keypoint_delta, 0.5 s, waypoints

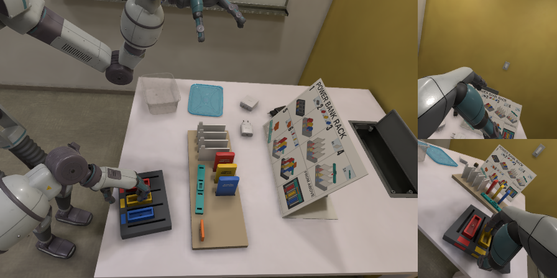R -196 805 450, 1 100 -3, 97 0 25, 67, tips 21 14 153, 34 101 154, 9 102 154. L 75 382 810, 52 53 -67, -85 22 -48, 119, tips 21 14 152, 30 -130 154, 6 -130 154. Base. Camera 876, 7 74 67, 100 -10 0

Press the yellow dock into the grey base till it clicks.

R499527500506500500497498498t500501500i500501500m500498500 L499500500500501501500502501 B500500500
